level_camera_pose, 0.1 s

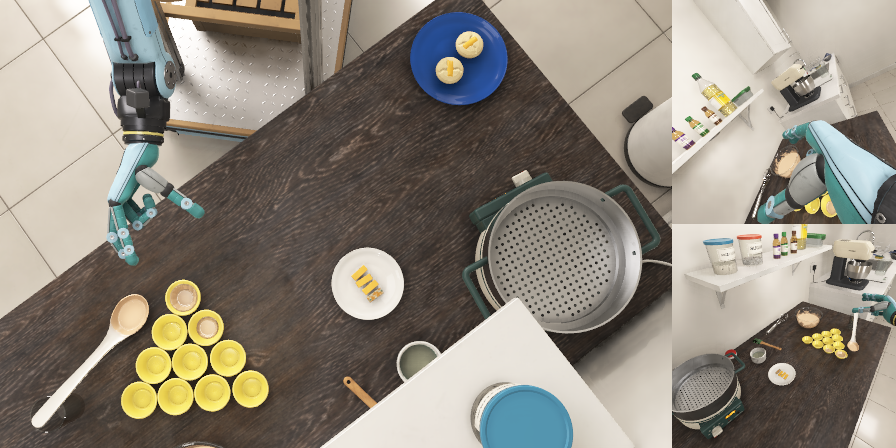R -276 1039 120, 56 25 -79, -80 -6 -59, 96, tips 15 -11 123, 24 104 125, 6 105 125, -10 40 66, -21 39 60. Camera 1434, -2 99 13, 100 2 0
R431760280556525421420494441096t500500500i500500500m500500500r500500500l500500500

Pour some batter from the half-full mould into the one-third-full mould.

R428768277546540421414499450096t500505501i500496500m500498500
